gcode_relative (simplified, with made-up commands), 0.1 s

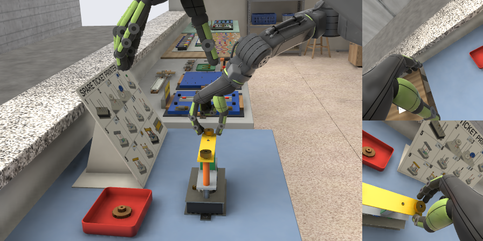R 494 -345 152, -1 0 -100, 95 -32 -1, 32, tips 15 23 124, 24 70 126, 7 70 125, -10 40 65, -21 39 60. L 550 66 410, 0 0 -100, -100 0 0, 96, tips 15 12 123, 21 -106 124, 4 -106 125, -13 -107 122, -28 -104 102. Base. Camera 503 619 513, 6 -94 -33, -100 -5 -3

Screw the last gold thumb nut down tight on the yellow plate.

T1 G91 G1 X0.0 Y0.0 Z0.0 A0.1 B-0.2 C8.8 S32.0
